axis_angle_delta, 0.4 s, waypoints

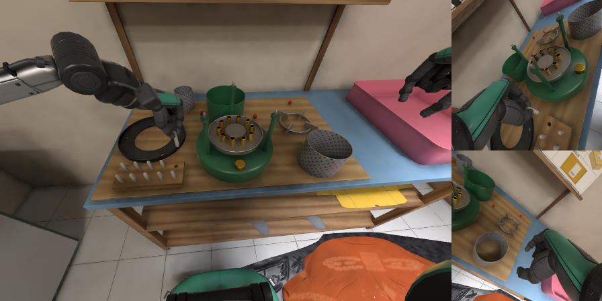R 400 -431 273, 0 0 -100, 100 -1 0, 24, tips 15 20 125, 15 73 126, 7 43 74, -10 40 66, -21 39 59. L 472 91 165, 0 0 -100, -79 61 0, 0, tips 15 -37 124, 16 -56 126, 7 -44 68, -10 -40 60, -21 -39 55. Base. Head -6 40. Camera 148 -6 449, 66 -8 -75, -10 -100 2

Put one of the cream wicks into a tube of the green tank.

right position: 0.0 0.0 -0.1; gripper: 2.4; thumb: 0.0 0.0 0.0; index: 0.0 0.0 0.0; middle: 0.0 0.0 0.0; ring: 0.0 0.0 0.0; little: 0.0 0.0 0.0
left position: 5.2 -8.0 4.2; rotation: 0.63 0.76 -0.15 0.1; thumb: 0.1 -0.8 -0.2; index: 0.1 0.9 -0.3; middle: 0.0 0.0 -0.4; ring: 0.0 -0.1 -0.3; little: 0.0 -0.1 -0.3
base: 0.0 0.0 0.0
head: -0.1 -0.1
